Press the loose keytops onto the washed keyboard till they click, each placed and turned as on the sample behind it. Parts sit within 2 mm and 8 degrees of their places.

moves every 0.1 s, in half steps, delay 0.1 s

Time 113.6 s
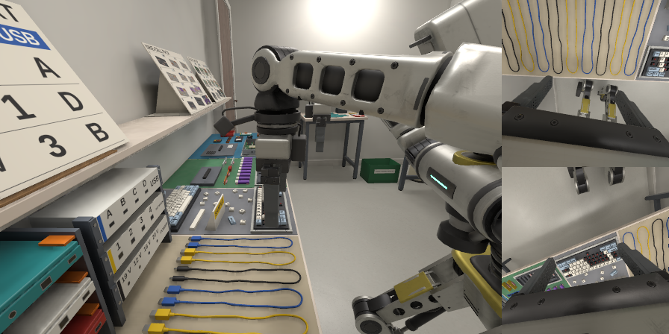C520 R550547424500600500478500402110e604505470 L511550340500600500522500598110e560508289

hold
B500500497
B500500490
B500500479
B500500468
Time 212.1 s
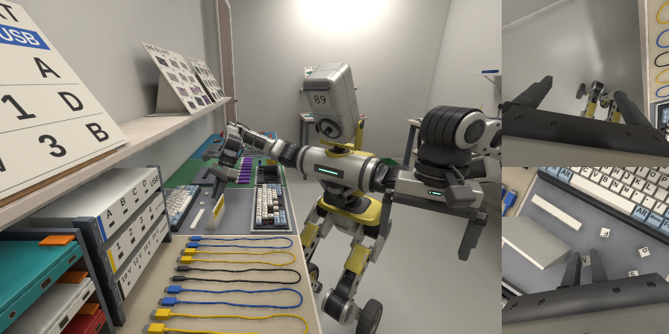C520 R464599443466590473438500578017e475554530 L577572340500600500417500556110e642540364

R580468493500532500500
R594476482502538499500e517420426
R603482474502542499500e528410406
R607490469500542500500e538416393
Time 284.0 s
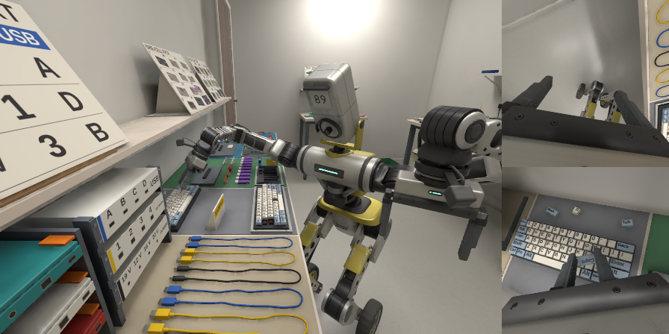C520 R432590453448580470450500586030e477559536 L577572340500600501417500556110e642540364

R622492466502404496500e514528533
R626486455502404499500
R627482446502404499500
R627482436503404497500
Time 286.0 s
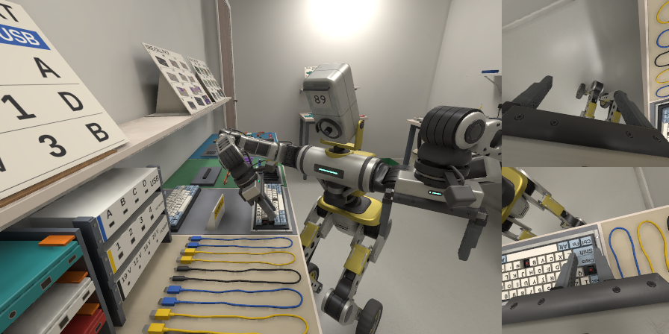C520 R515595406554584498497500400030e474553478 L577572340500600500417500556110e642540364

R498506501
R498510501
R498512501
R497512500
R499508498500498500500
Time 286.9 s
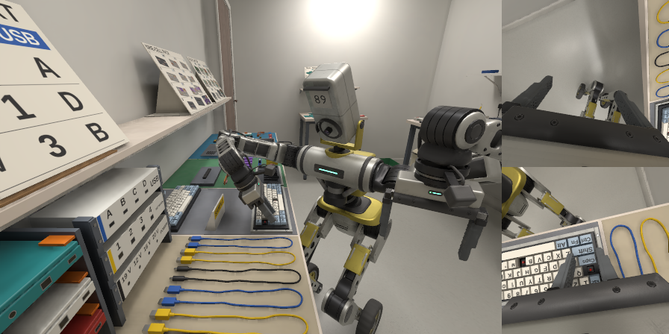C520 R514598406554584499497500400037e473555478 L577572340500600500417500556110e642540364

R500498500
R502492499
R502486499
R500488500
hold
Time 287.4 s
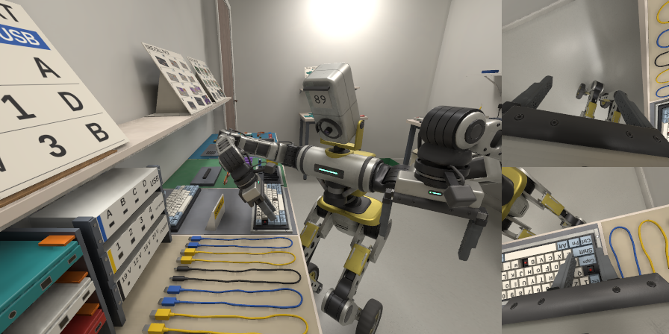C520 R514596406554584499497500400037e474554478 L577572340500600500417500556110e642540364

R500500500
R500502500500500500463
hold
R500500500
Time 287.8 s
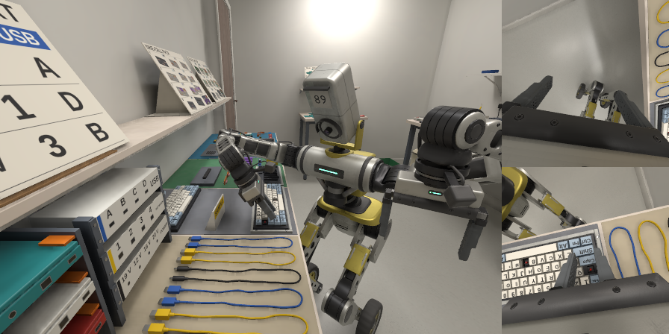C520 R514596406554584499497500400000e474554478 L577572340500600500417500556110e642540364

hold
R500502500
R500512500
R500524500
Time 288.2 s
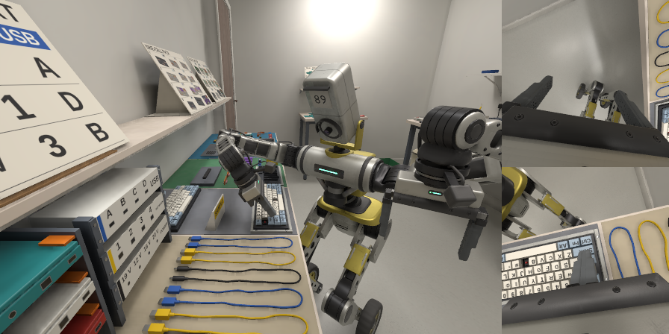C520 R514596406554584499497500400000e474554478 L577572340500600500417500556110e642540364

R498528501
R498526501
R498526501
hold
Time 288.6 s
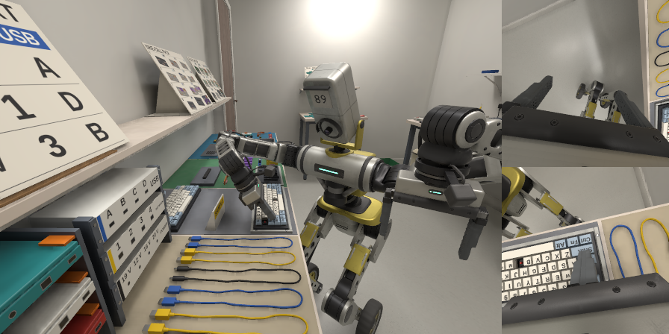C520 R514599406555584497497499400000e473556479 L577572341500600500417500556110e642540364

hold
hold
R498502501
R498480504503502503538
R491460510500514500500e501476526
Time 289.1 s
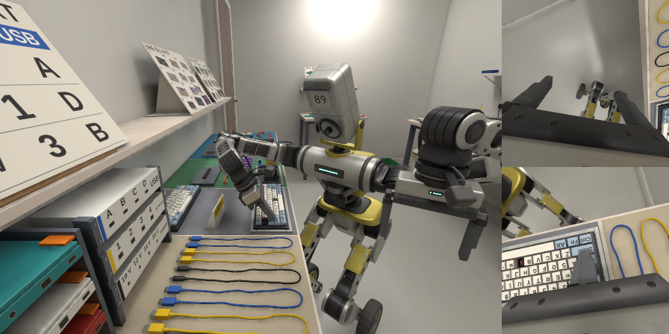C520 R514598407554584499497500400000e473556479 L577573340500600501417500556110e642540364

R483452520499528496500
R464460538499542493500
R446468558499556493500
R429476574498568494500
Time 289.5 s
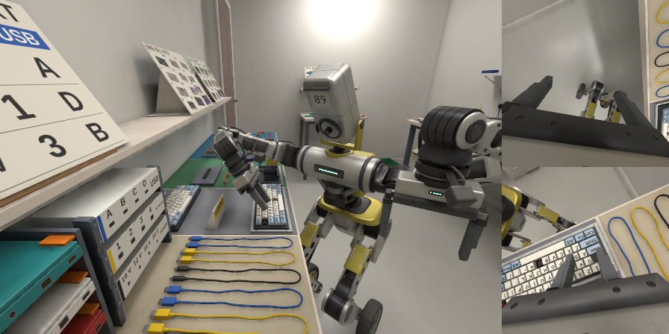C520 R508589413555582484472500404038e471552490 L577572340500600501417500556110e642540364

R416482583495576494500e507518661
R403486586495584494500
R396490584496590495500
R388496581496592495500
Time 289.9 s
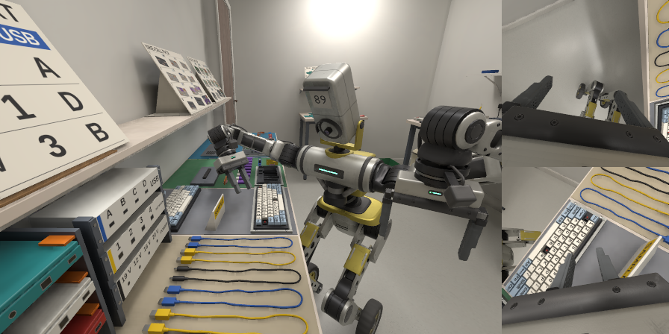C520 R489585431538579451422499438038e472557524 L577572340500600501417500556110e642540364

R382500577497592497500
R377502571499594498500
R373504567500596500500
R369506562503594500500
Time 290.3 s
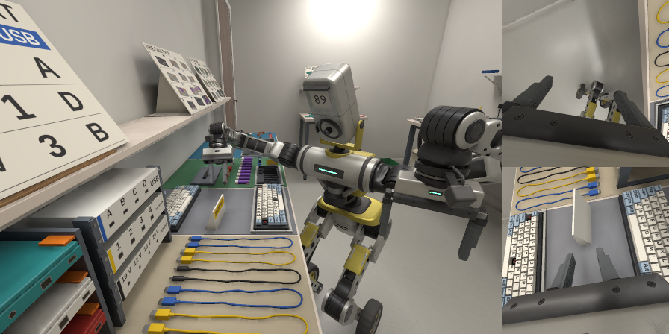C520 R459585449492576436401501513038e482572548 L577572340500600500417500556110e642540364

R366508557504594499500
R363514551506594498500
R365516547506590498500e484472474
R373520541507584496500e477456460
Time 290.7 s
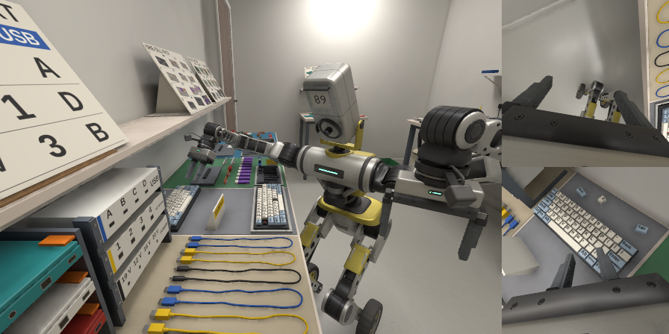C520 R434588460459578454427501568038e482573548 L577572340500600500417500556110e642540364

R380524537506578495500
R393532531505570493500
R410538526505560493500
R430538519505548493500
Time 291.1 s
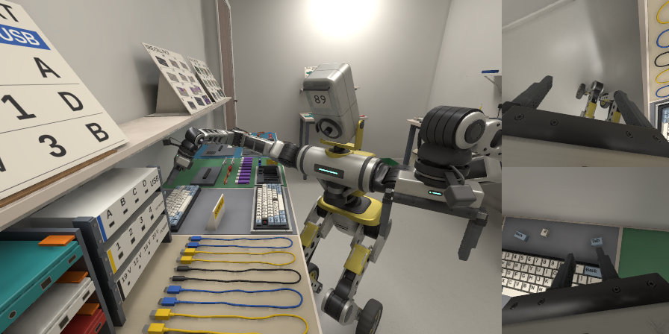C520 R409594468445582484474501597038e477565538 L577572340500600500417500556110e642540364

R451534513503536495500
R474524506502518496500
R493514501
hold
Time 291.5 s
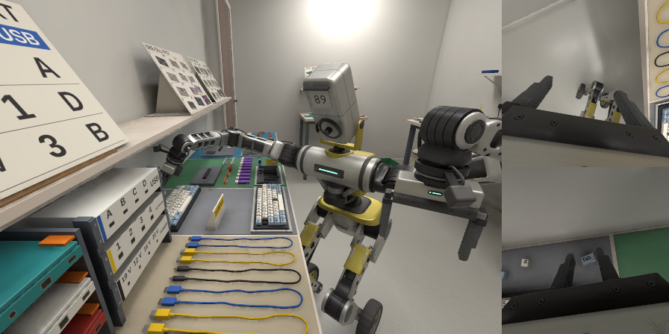C520 R400600470446584497496500600038e473562529 L577572340500600500417500556110e642540364

hold
hold
R498514501
R497528503500496500500
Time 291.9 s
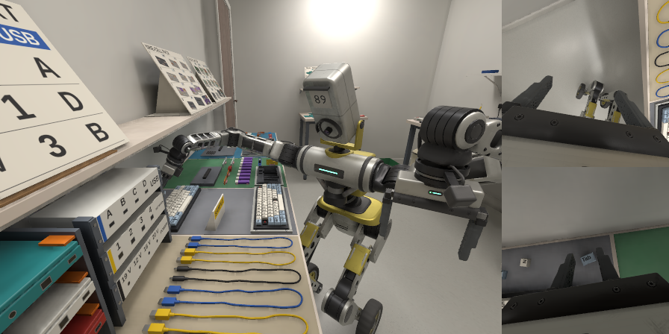C520 R400601470446584497495500600038e473562529 L577572340500600500417500556110e642540364

R497526503
R500514500
R502506499
R500502500500500500486
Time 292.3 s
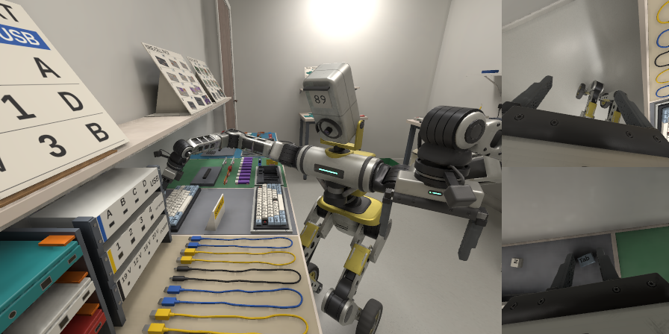C520 R400605470446584496494500600038e473564530 L577572340500600500417500556110e642540364

hold
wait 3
R500500500500500500496
R500498500
R500488500
